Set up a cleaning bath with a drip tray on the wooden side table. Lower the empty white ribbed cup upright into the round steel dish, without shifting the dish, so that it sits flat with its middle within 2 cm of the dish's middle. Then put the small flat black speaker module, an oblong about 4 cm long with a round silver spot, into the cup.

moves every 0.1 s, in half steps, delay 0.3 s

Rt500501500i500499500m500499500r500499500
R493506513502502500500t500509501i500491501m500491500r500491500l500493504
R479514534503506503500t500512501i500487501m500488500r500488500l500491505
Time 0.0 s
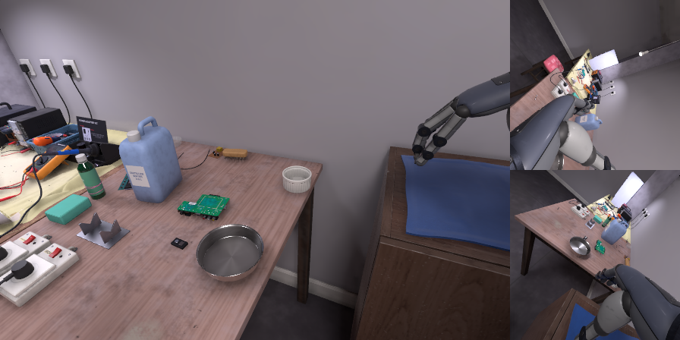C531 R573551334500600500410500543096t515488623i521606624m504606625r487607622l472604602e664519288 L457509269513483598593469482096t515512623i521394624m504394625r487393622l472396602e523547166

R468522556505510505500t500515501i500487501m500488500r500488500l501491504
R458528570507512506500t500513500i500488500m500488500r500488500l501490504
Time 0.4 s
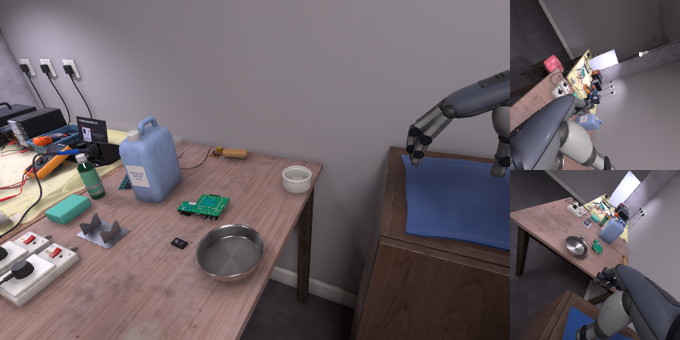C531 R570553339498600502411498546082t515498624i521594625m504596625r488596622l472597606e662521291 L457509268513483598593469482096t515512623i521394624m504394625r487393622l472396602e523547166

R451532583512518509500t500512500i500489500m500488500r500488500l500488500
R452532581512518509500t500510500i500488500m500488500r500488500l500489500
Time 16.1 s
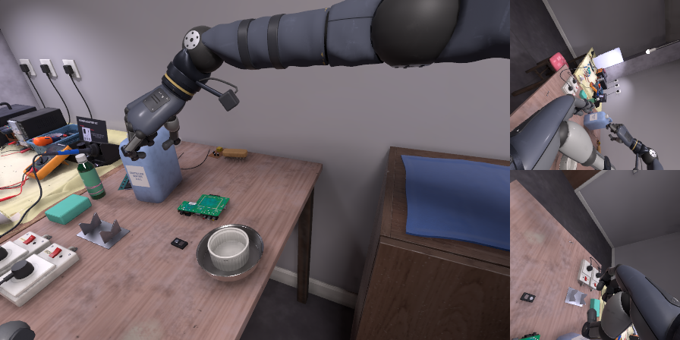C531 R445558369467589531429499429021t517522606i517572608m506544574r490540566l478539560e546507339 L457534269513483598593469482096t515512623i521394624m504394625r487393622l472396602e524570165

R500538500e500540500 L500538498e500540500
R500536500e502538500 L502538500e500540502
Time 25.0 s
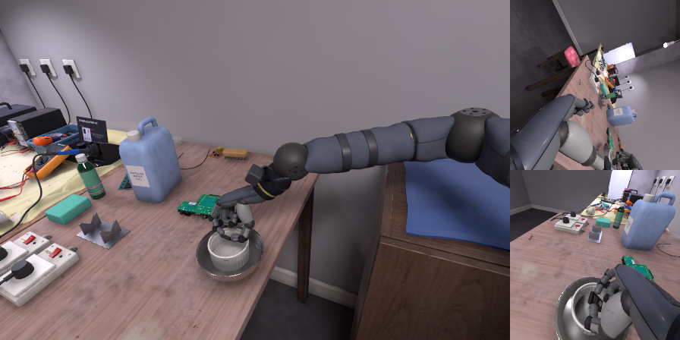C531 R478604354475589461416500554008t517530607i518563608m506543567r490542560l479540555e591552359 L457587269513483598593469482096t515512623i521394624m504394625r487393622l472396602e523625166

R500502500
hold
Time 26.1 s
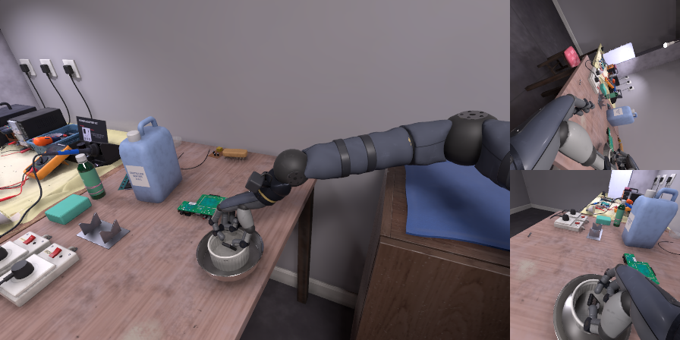C531 R478607354475589461416500554012t517527608i518565608m506543567r490542560l479540555e590554359 L457587269513483598593469482096t515512623i521394624m504394625r487393622l472396602e523625166

R500488500t500500499i499501499m500500504r500499503l500500502
R502466499r500500502l500500502
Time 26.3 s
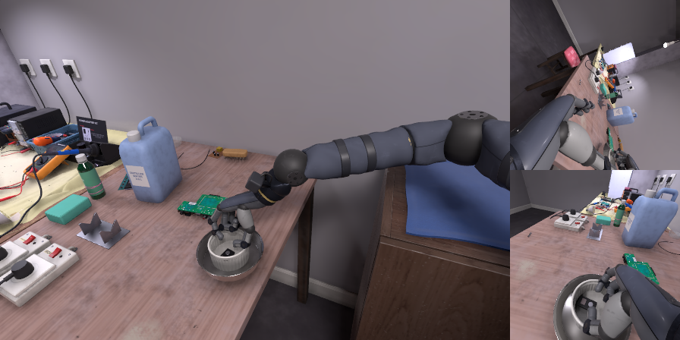C531 R478607354475589461416500554016t517525607i518568608m506543569r490542561l479540555e590554359 L457587269513483598593469482096t515512623i521394624m504394625r487393622l472396602e523625166

R505442497m500500502r500500502
R512424493e514470503
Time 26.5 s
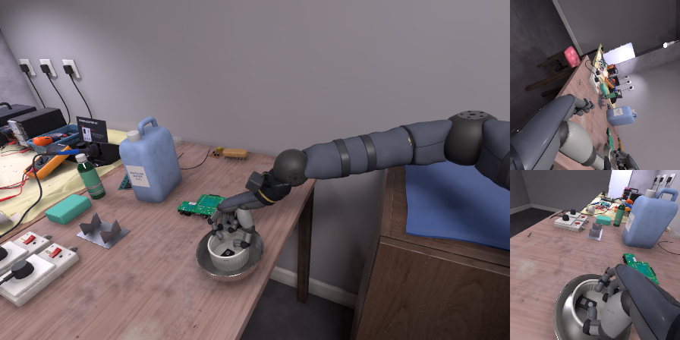C531 R478607354475589461416500554016t517525607i518568608m506543572r490540563l478540557e590554359 L457587269513483598593469482096t515512623i521394624m504394625r487393622l472396602e523625166

R525420483l501499501
R539426474
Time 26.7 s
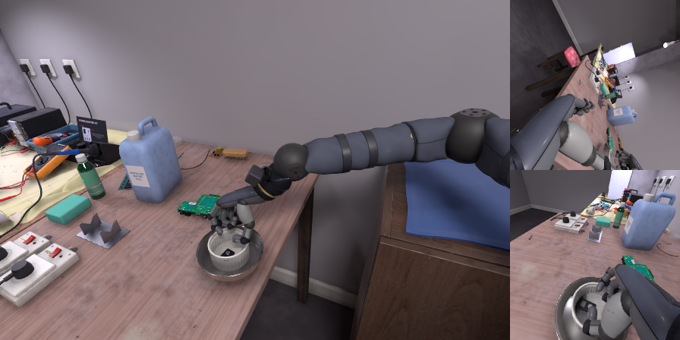C531 R478602354475589461416500554016t517525606i517569607m506543573r490540565l478540558e591553359 L457587269513483598593469482096t515512623i521394624m504394625r487393622l472396602e523625166

R546440472
R546458472500500498500
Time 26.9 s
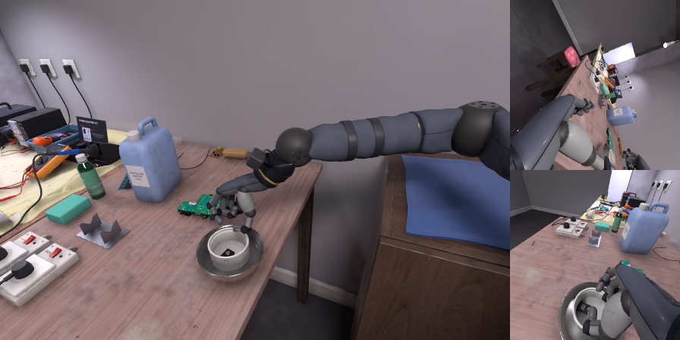C531 R480593353475589462416500555016t517525606i517569607m506543574r490540566l478540559e592550359 L457587269513483598593469482096t515512623i521394624m504394625r487393622l472396602e523625166

R539472474
R529480480
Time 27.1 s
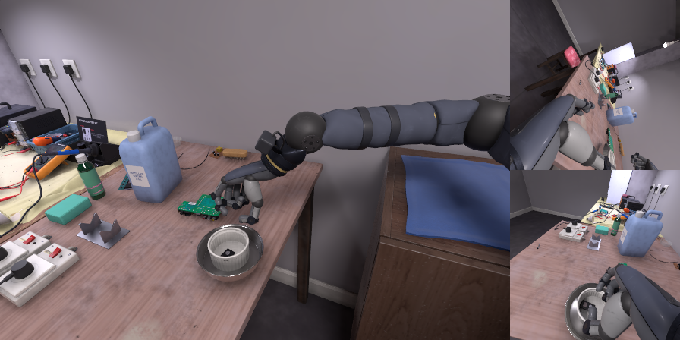C531 R484586350475589462416500555016t517525606i517569607m506543574r490540566l479539560e597547359 L457587269513483598593469482096t515512623i521394624m504394625r487393622l472396602e523625165

R517488488
R507494496
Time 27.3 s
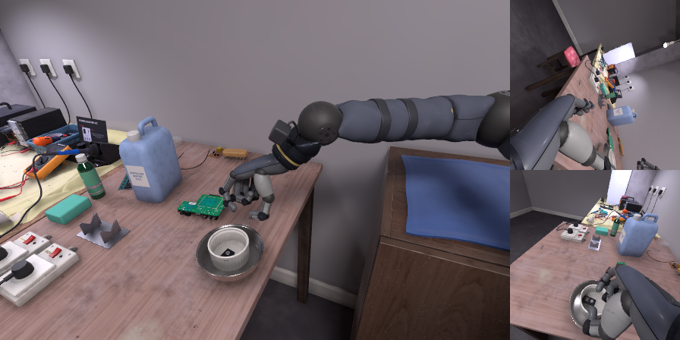C531 R489582347475589462416500555016t517525606i517569607m506543574r490540566l479539560e601546359 L457587269513483598593469482096t515512623i521394624m504394625r487393622l472396602e523625165

hold
hold
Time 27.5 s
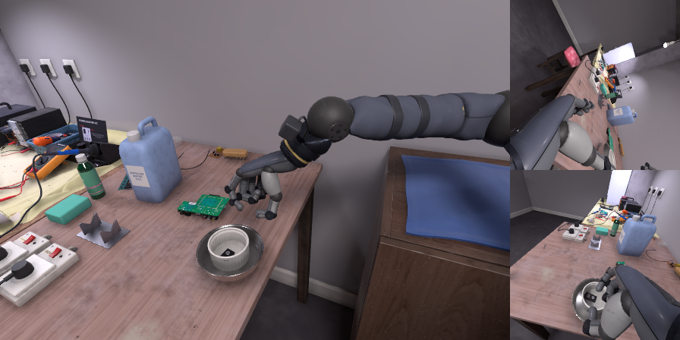C531 R492580345475589462416500555016t517525606i517569607m506543574r490540566l479539560e604546359 L457587269513483598593469482096t515512623i521394624m504394625r487393622l472396602e523625165

hold
hold
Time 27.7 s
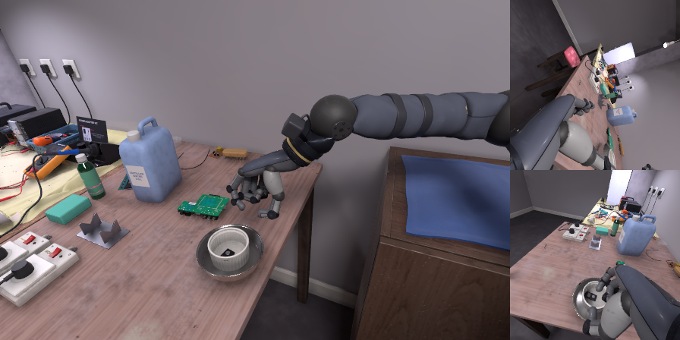C531 R493579345475589462416500555016t517525606i517569607m506543574r490540566l479539560e605545359 L457587269513483598593469482096t515512623i521394624m504394625r487393622l472396602e523625165

hold
hold
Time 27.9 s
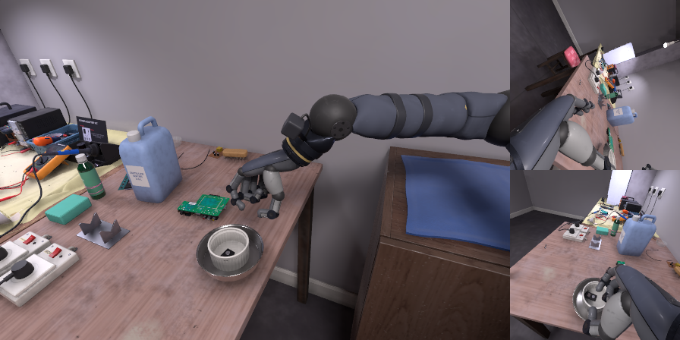C531 R492579345475589462416500555016t517525606i517569607m506543574r490540566l479539560e605545359 L457587269513483598593469482096t515512623i521394624m504394625r487393622l472396602e523625165

hold
hold
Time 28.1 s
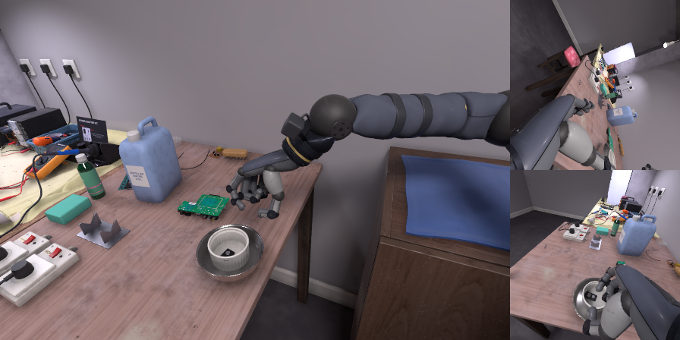C531 R492579345476589462416500555016t517525606i517569607m506543574r490540566l479539560e605545359 L457587269513483598593469482096t515512623i521394624m504394625r487393622l472396602e523625165

hold
hold
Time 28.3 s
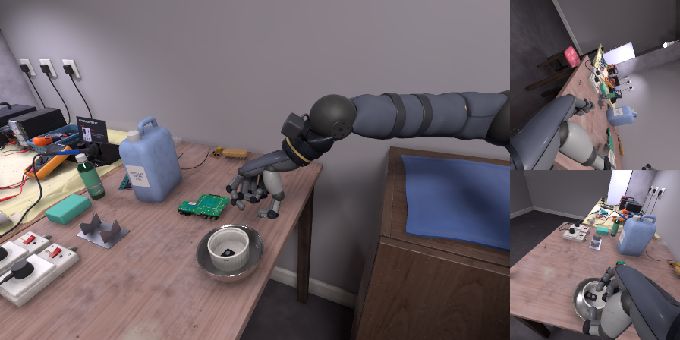C531 R492579345476589462416500555016t517525606i517569607m506543574r490540566l479539560e605545359 L457587269513483598593469482096t515512623i521394624m504394625r487393622l472396602e523625165

done
